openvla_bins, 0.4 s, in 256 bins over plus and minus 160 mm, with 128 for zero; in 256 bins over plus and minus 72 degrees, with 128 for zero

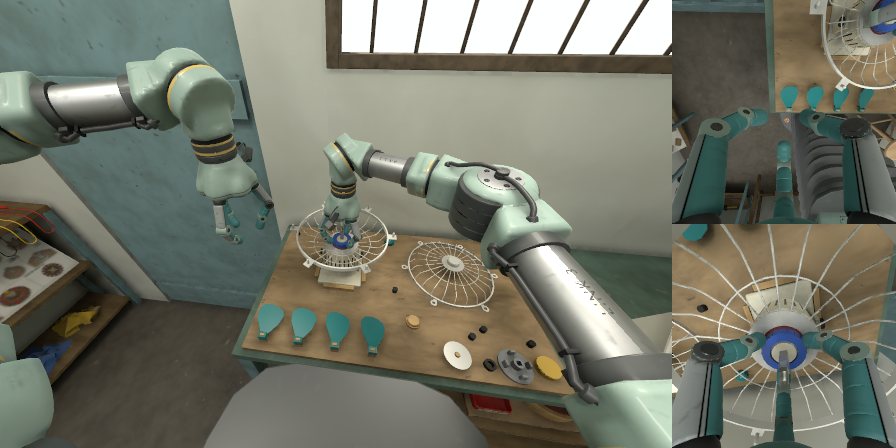R 17 39 630, 0 77 64, -64 -49 59, 47, tips 0 -32 146, 27 16 146, -28 16 146. L -184 6 450, 0 76 65, 92 -26 30, 42, tips 0 29 146, 25 -15 146, -26 -14 146. Base. Camera 594, 0 -77 -64

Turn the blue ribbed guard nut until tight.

128 129 128 129 63 74 108 128 123 129 133 130 128 123 131 128 128 128 128 128 128 128 76 128 128 128 128 128 128 128 128 128 128 128 128
